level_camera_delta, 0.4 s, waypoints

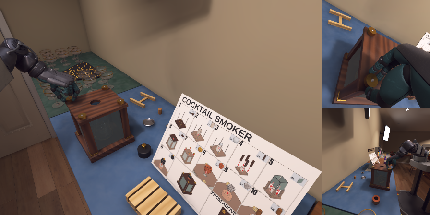R -375 379 636, 0 100 1, 97 0 26, 22, tips 15 26 122, 26 65 123, 6 62 122, -8 29 64, -18 31 56. Base. Camera 1457, -1 56 83, 100 2 0

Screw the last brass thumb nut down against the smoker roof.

R500500500500500500515t501494500i498508500m500511501r500501507l501499510 B500500500
